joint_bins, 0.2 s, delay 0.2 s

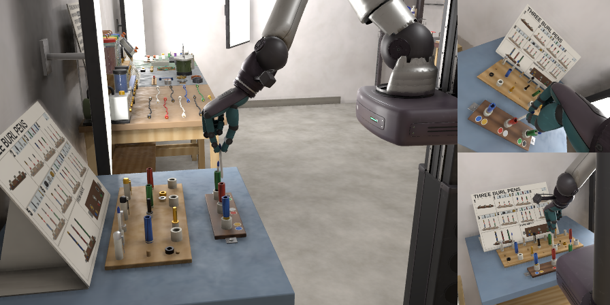R joints 41 42 54 126 57 -30 -75, 499 51 176, 3 0 -100, 100 8 3, 0, tips 15 37 124, 17 53 126, 6 43 69, -10 41 61, -22 40 55. Torso joints 819. Base. Camera 542 1093 514, -6 -95 -32, -100 7 -1

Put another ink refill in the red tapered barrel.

127 132 127 128 123 125 131 0 128 128 128 128 128 128 128 128 128 128 128 128 128 128 128 128 128 128 128
